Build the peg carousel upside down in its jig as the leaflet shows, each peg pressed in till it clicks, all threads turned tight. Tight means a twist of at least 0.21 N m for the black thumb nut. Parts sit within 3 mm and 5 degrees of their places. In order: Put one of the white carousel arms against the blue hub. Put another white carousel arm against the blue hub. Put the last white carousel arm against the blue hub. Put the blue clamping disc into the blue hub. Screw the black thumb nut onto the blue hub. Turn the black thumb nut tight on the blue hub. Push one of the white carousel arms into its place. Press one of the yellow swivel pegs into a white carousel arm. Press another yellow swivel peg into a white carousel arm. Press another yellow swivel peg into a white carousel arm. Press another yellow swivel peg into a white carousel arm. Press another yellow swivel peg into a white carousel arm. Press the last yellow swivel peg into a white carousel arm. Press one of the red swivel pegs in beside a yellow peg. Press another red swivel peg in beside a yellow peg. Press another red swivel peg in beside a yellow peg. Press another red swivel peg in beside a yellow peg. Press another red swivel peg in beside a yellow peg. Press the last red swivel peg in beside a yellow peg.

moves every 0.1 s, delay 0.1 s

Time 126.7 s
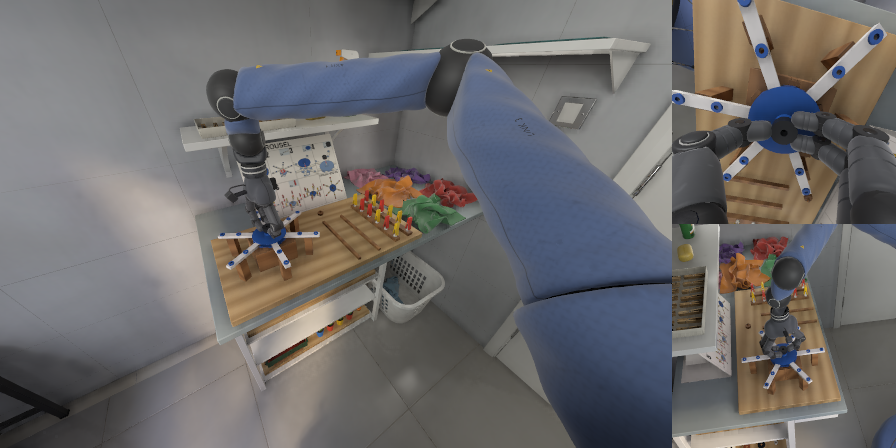C535 R448600384501600500439501579020t500475658i515518660m485519660e554505371 E490535

R499499499500514500500
R499499499
Rt500503499i500497499m500496499
hold
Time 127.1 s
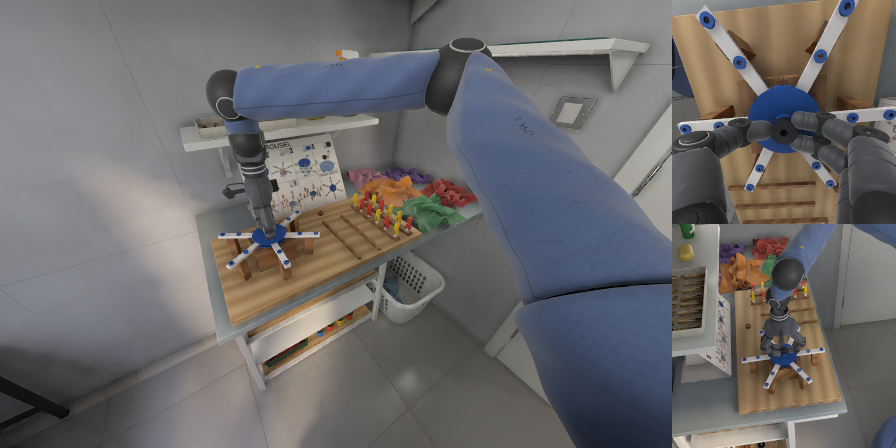C535 R448600384501600500461501592020t500475659i515518660m485519660e554504371 E490535

Rt500502499i500498499m500498499e499495498
Rt500501500i500499500m500499500
Rt500499500i500501500m500501500
Rt500497500i500503500m500503500
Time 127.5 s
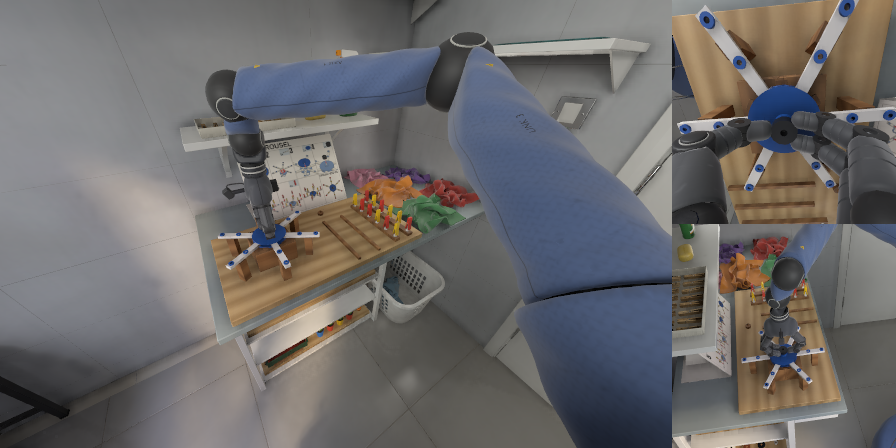C535 R448600384501600500461501592021t500475659i515518660m485519660e553502370 E490535

Rt500496500i500504500m500504500
Rt500493500i500510500m500508500
Rt500497500m500508500
Ri500506500m500505500
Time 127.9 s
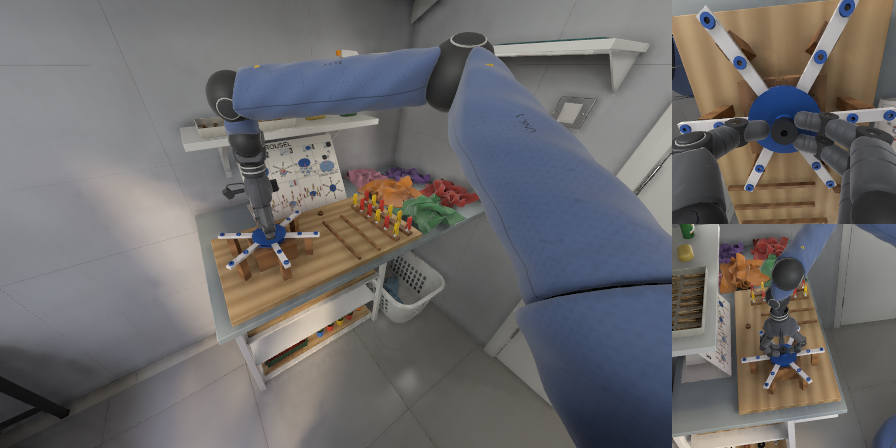C535 R448600384501600500461501592029t500471659i515522660m485523661e553502370 E490535

Rt500501500
hold
R499498499500492500500e499489495
R500498499500475500500e497477490
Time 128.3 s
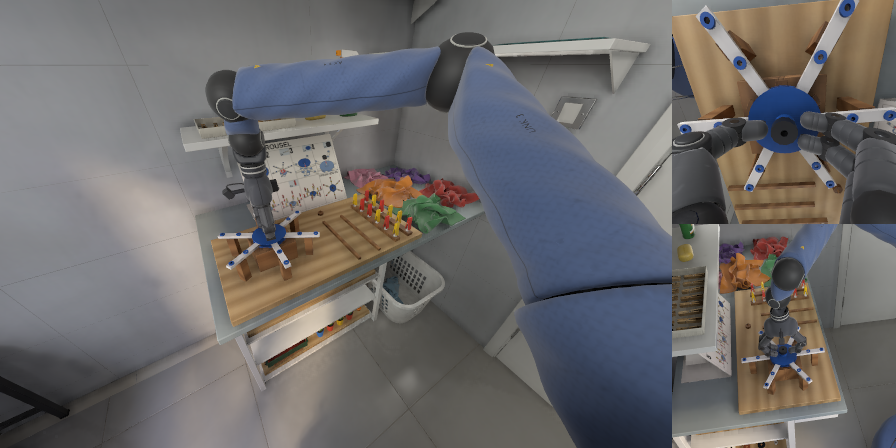C535 R448600384501600500461501592036t500469659i515528660m485528661e553503370 E490535

R500498498500460500500
R500498498500454500500e499487494
R500499500499453500500
R499498500499451500500e498488494
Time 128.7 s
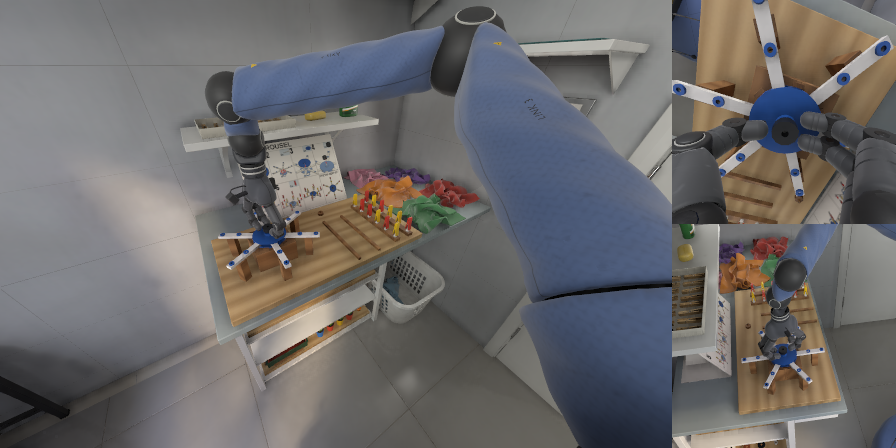C535 R448600384501600500422501562036t500470659i515528660m485528661e553494367 E490535

R499499500499451500500
R499498499500450500500e497487493
R500499499499450500500
R499498499499450500500e496486492
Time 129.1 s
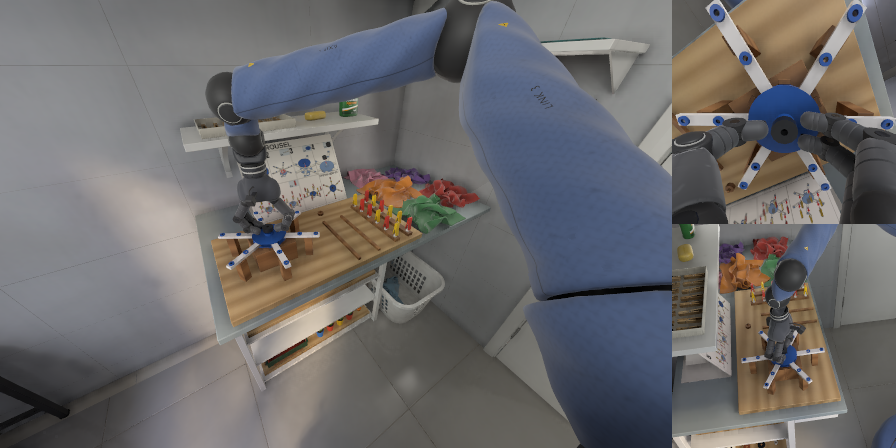C535 R448600384501600500400501494036t500470659i515528660m485528661e551489364 E490535

R499499500499448500500
R499498499500448500500
R499498499499449500500e496486491
R500498499499450500500
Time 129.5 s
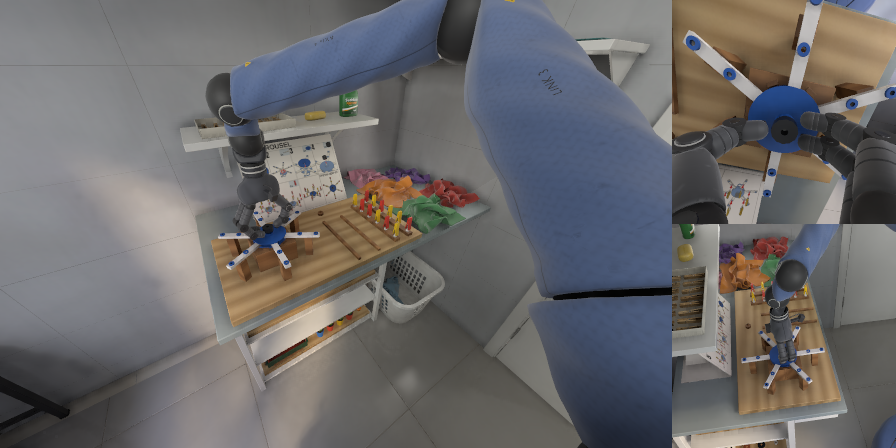C535 R448599384501600500431501428036t500470659i515528660m485528661e550483360 E490535

R499498499499453500500e497493495
R498499499500455500500
R499499500500454500500
R499499499499452500500
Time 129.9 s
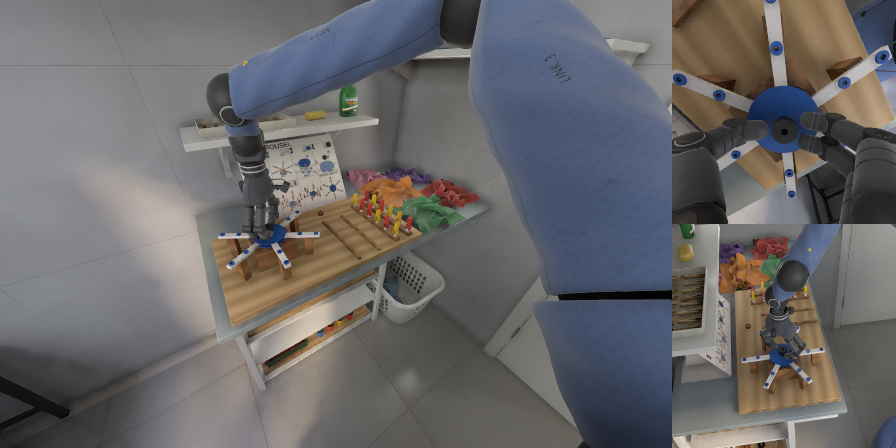C535 R448599384501600500494500400036t500470659i515528660m485528661e548478357 E490535

R499499498499450500500e493486490
R499499498499449500500
R499498498499449501500
R498499499499449501500e492486487
